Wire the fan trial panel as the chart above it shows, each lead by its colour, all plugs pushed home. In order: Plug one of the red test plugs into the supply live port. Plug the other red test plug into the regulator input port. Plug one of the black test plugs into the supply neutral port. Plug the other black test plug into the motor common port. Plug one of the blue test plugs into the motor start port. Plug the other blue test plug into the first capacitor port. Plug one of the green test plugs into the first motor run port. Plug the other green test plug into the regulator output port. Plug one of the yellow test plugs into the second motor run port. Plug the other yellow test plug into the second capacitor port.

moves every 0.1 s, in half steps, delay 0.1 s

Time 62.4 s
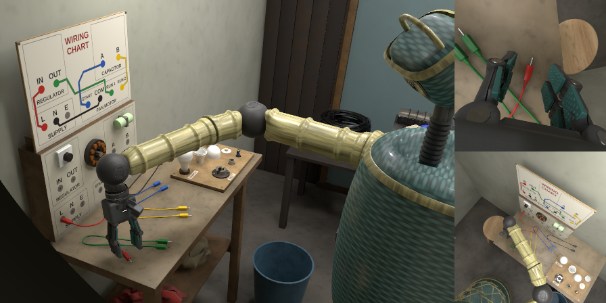C529 R435713501512598483421500439050e525649581

R503516496500500500476e498516498
R505532493500502500500
R505532493
R503520496
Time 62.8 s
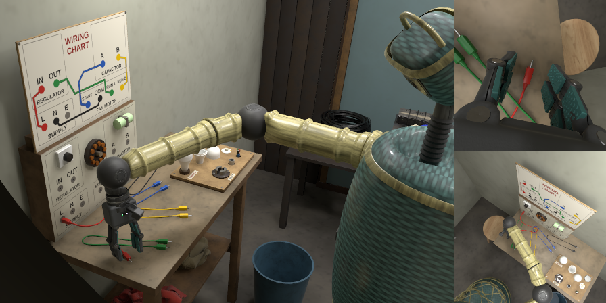C529 R436716500512598483420500440050e525652581

R500508498
hold
hold
hold
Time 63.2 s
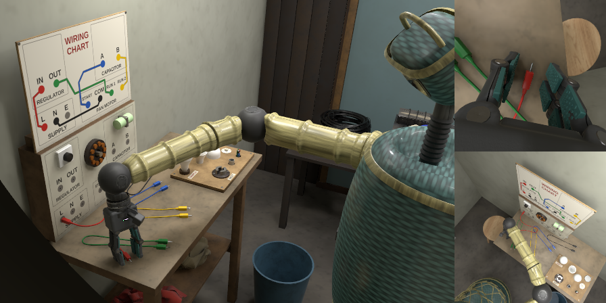C529 R436719500512598483420500440034e525653581

R502500500
hold
R500500500
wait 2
R500500500500500500485
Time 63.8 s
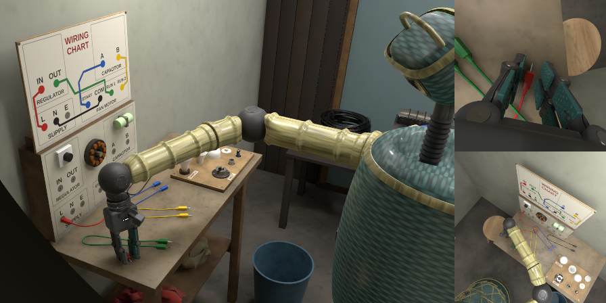C529 R436719500512598483420500440026e525653581

hold
hold
hold
hold
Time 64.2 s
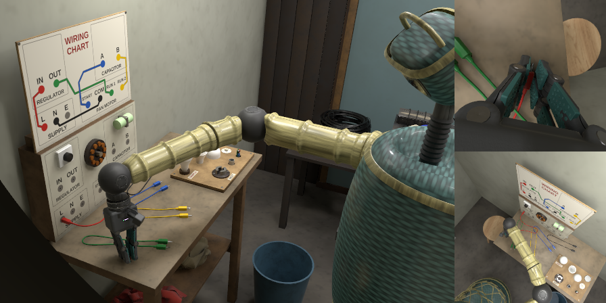C529 R436719500512598483420500440012e525653581

hold
R498478500500510500500
R498460500500522500500
R498462498500540500500
R501476494500556500500
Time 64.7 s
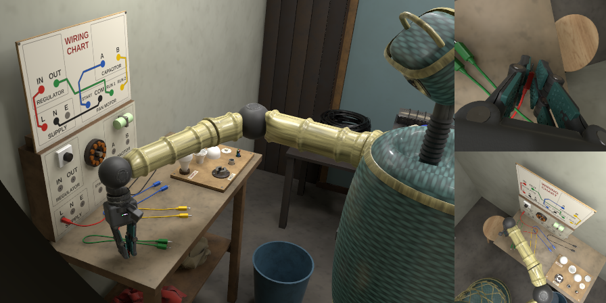C529 R436714500510598482414500450012e525651582

R501490494500564500500
R501498494500564500500
R501510494500562500500
R501522496500560500500e511508514
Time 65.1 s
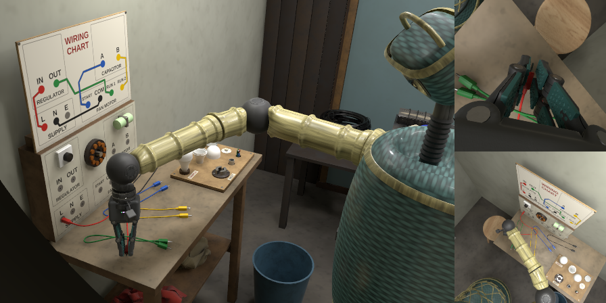C529 R436712498501598479400500495012e528648586

R499532496500544500500
R498532498496524501500
R500516500475510505500
R503502505453502511500
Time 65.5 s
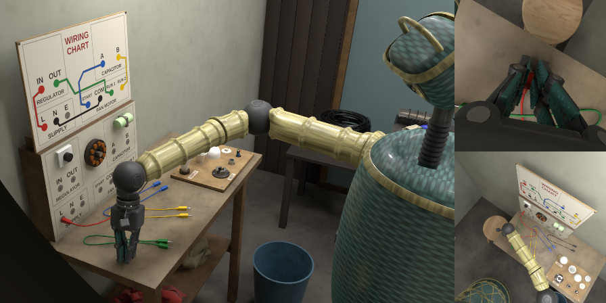C529 R436719497495597477403500523012e530650588

R504494513438500514500
R504496511429498517500
R502498511427498518500
R504500513429500517500e579624526
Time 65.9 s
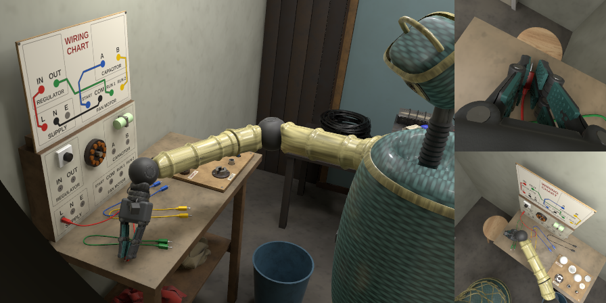C529 R437718499485575436403500523012e544671601

R503504515438502516500e569614510
R502506513446502514500e556612493
R501510506466500509500e535580489
R500506502487500504507
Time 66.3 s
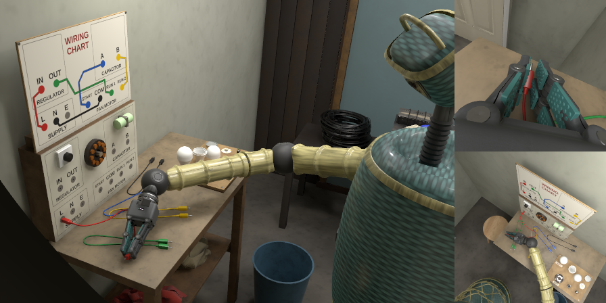C529 R437718502479540411403500524012e558696603

R500504500498500502500
hold
hold
R500504498500500500481
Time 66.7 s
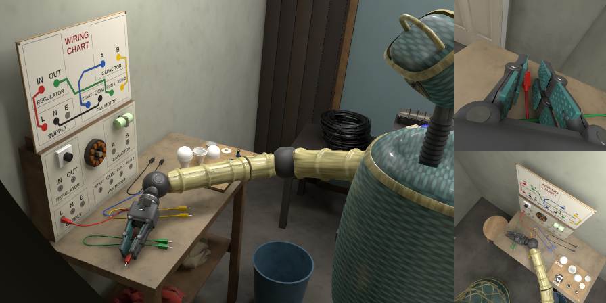C529 R437718503478537410403500524019e560700603

hold
R500504498502498500500
hold
hold
